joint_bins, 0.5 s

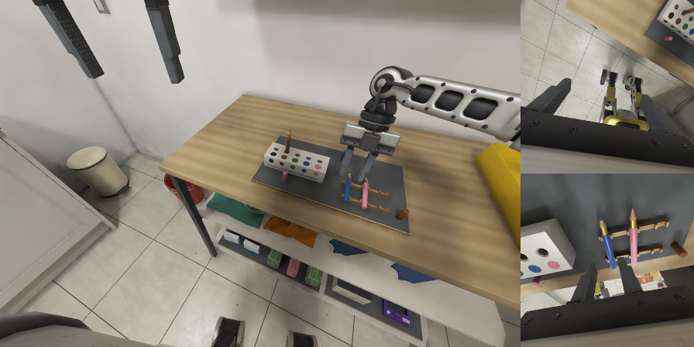R joints 89 32 -94 73 -74 96 -124, 479 -171 75, -31 9 -95, -26 -97 -1, 34. L joints 140 50 -104 104 -53 106 -124, 354 220 339, 0 0 -100, 0 -100 0, 110. Torso joints 407. Base. Camera 119 13 420, 68 11 -73, 16 -99 0

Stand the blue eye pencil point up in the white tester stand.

124 126 127 119 131 131 121 80 128 128 128 128 128 128 128 255 128 128 128 128
